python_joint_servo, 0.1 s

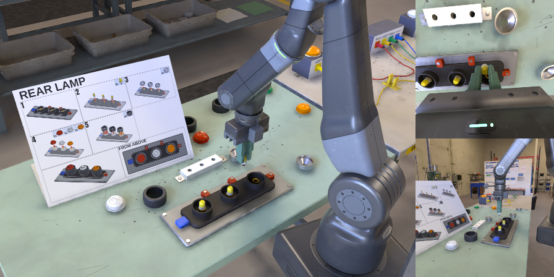R joints -28 28 115 0 37 13, 390 101 948, 0 0 -100, 26 -97 0, 13. Torso joints 504. Base. Camera -429 561 1700, 74 -32 -60, -38 -92 2
arm.servo_j([-0.488, 0.487, 2.000, -0.002, 0.649, 0.229])
arm.gripper.move(0.013)
torso.move(0.504)
base.move(0.000, 0.000, 0.000)

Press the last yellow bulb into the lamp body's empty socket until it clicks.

arm.servo_j([-0.497, 0.445, 2.099, -0.002, 0.597, 0.237])
arm.gripper.move(0.009)
